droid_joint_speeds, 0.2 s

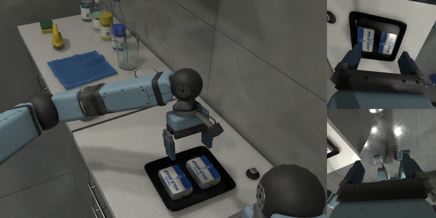R joints 99 6 -84 81 -82 98 -104, 581 66 260, 0 0 -100, 0 -100 0, 94. L joints 55 59 -39 96 83 -103 -51, 598 453 148, 4 -20 -98, -98 -18 0, 94. Torso joints 93. Camera 360 -151 770, 21 76 -61, 97 -25 2

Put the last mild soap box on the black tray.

done
